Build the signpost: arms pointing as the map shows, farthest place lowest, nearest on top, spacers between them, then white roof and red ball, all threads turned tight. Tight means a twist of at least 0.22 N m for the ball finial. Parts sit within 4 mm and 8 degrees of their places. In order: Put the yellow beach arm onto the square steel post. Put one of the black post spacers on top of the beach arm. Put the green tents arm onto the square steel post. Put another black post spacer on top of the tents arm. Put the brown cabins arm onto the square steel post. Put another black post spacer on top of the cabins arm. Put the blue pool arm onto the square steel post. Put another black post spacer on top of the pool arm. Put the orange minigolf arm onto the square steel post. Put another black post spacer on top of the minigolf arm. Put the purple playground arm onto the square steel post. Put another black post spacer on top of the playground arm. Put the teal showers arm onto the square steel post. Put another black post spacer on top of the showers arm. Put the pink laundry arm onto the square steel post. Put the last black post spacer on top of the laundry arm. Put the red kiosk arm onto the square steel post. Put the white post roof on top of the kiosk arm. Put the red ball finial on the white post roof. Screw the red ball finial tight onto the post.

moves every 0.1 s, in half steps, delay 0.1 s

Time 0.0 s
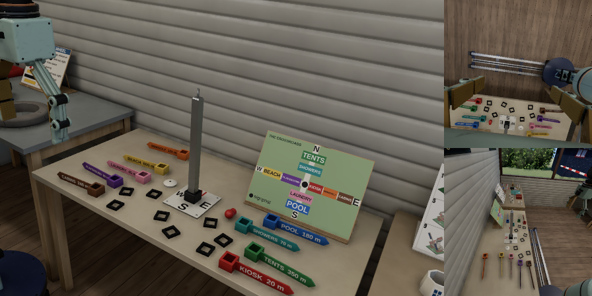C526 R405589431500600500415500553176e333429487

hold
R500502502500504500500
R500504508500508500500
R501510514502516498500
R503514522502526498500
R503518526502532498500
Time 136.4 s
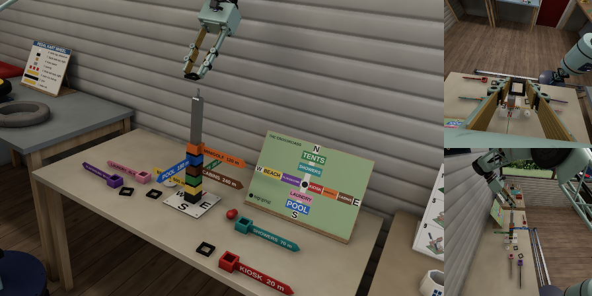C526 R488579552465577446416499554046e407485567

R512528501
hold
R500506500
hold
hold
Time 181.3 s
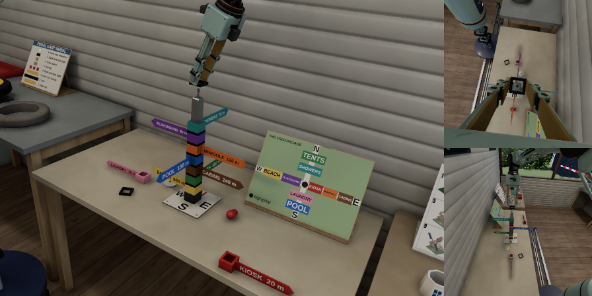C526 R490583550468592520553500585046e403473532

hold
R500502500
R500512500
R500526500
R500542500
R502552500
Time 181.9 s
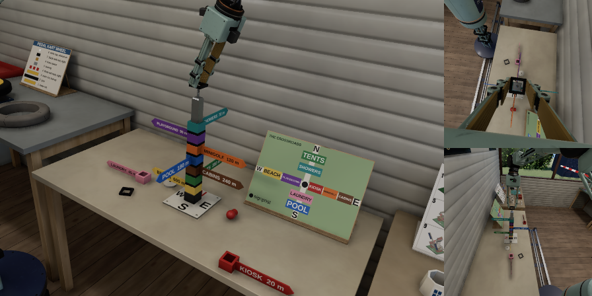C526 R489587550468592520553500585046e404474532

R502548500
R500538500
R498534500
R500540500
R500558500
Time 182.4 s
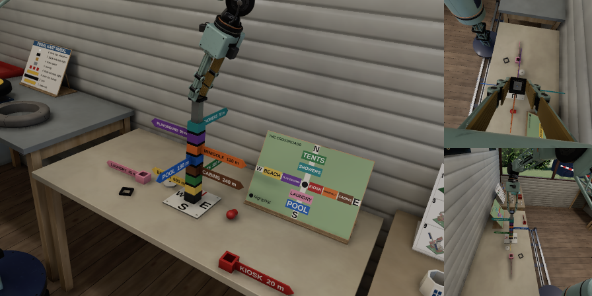C526 R490599550468592520553500585046e407478532

R500572500
R502570500
R500556498
R500536500
R500520500
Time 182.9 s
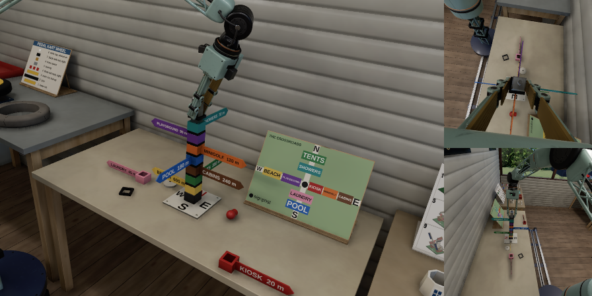C526 R489616550467592520553500585046e412485532

R500508500
hold
hold
R500504500500500500519
hold
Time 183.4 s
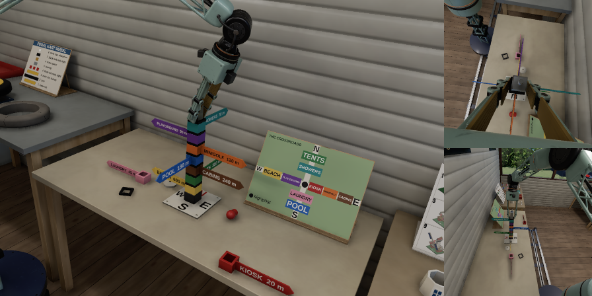C526 R490617550468592520553500585046e412485532

hold
hold
R498494502500502500500
R492490508500506500500
R471486519500510498500
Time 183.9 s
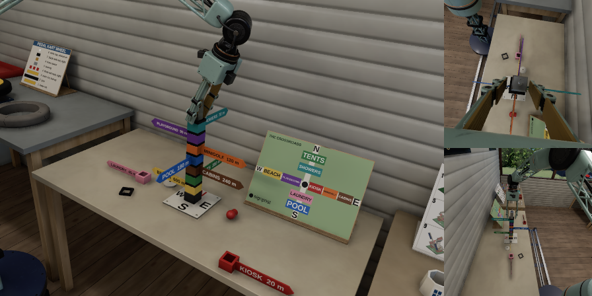C526 R489617550468592521554500584066e412485532

R446488537502512498500
R423492550502514498500
R413500556502514496500
R407502557504514496500
R407506557504514498500
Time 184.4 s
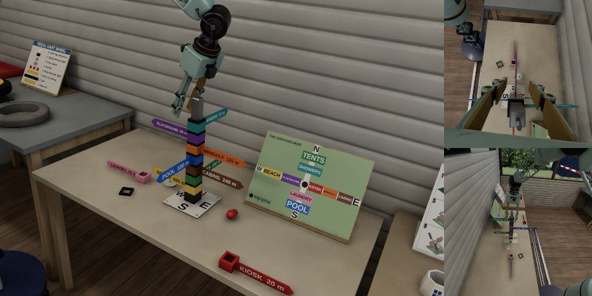C526 R471616562474593526564497577066e396465537

R409510555504514500500
R407514553504514500500
R405516549504514498500
R403520547504516498500
R402526541504518500500
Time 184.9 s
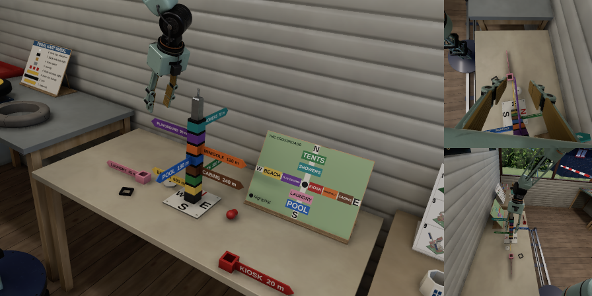C526 R446620576481593532574492567066e382452542

R402534533504522500500
R411546518504526500500
R422554496504532500500
R441564479504536500500
R462568468502536502500
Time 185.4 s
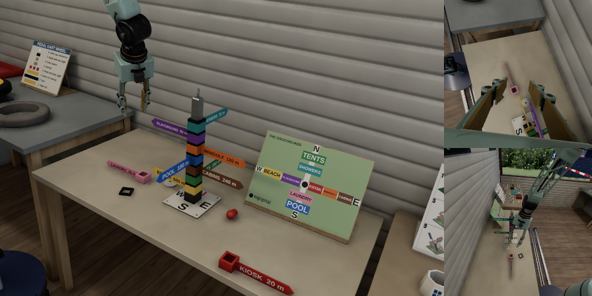C526 R422631581492592538588488545066e378448542

R482570463500536504500
R494574466500536506500
R502574470500536506500
R509574476500538504500
R513574485500538504500
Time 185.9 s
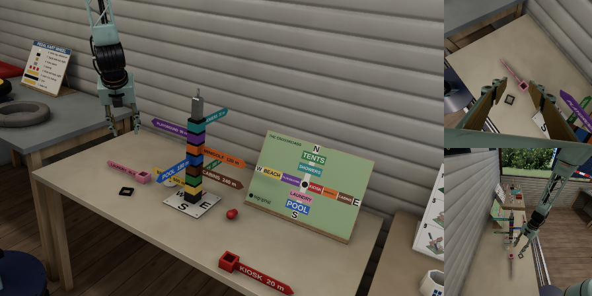C526 R419651572503591541599491512066e392460536

R515576489500538504500
R518578497500538504500
R520576501502536504500
R522576505502536504500
R524576507502538502500
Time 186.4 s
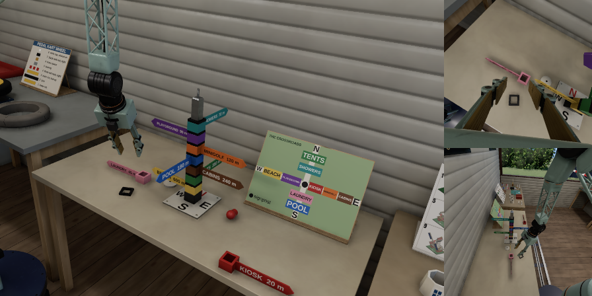C526 R423672570512591540597497477066e408480537

R519570511502534502500
R517560511502530500500
R514544509500522500500
R508530508500514498500
R504514504500508498500
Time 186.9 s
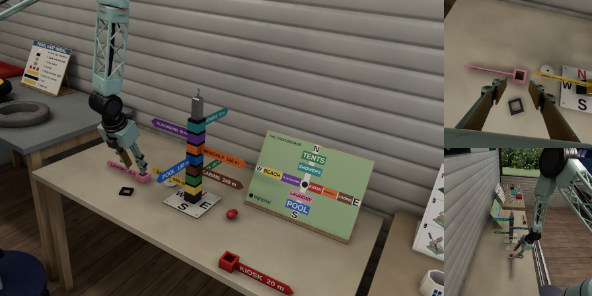C526 R428689573519591537588501452066e417495542

hold
R500500500
hold
hold
R502514504
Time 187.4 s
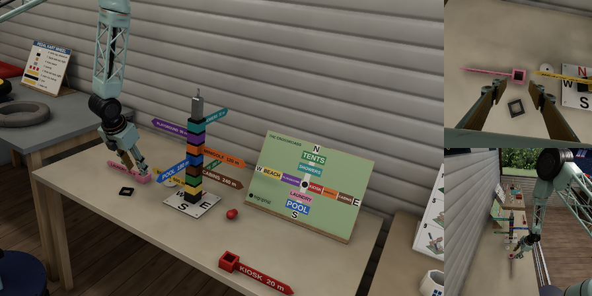C526 R428690573521591537587500450066e418496542

R504530508
R507546510
R506550508
R506542508
R504528506
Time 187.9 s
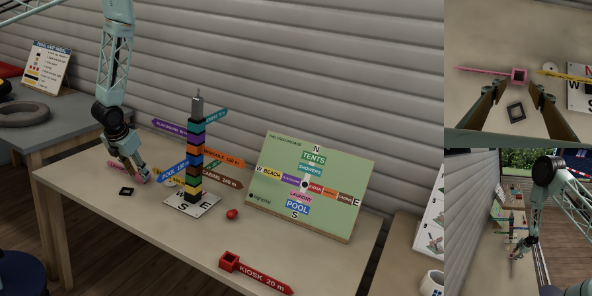C526 R429700575521591537587500450066e423507545

R502512502
R500504500
hold
R500500500500498500468
R500500500
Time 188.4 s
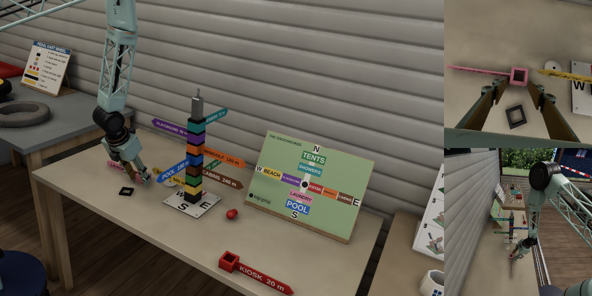C526 R429702575521591537587500451066e424509545

hold
hold
hold
hold
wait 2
R498484498500498500500
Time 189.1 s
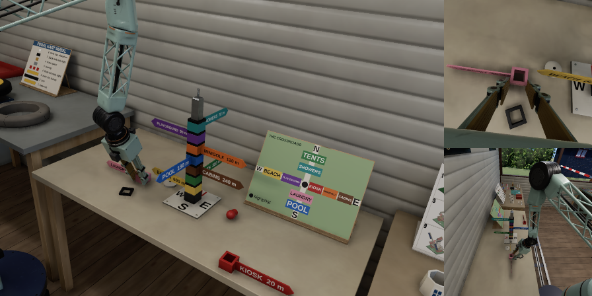C526 R429703575521591537587500451047e424508545

R498466494500494500500
R497434488500488498500
R495408480502482498500
R493394474504478498500
R495390472504476496500
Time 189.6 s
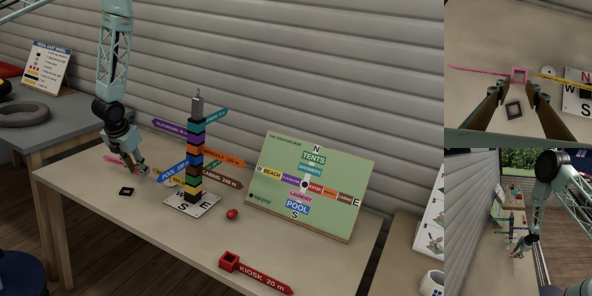C526 R428687572518590539592498461047e414490538

R497392472504476496500
R499392474504476498500
R501396474506476498500
R503398476506476498500
R507400476506478498500
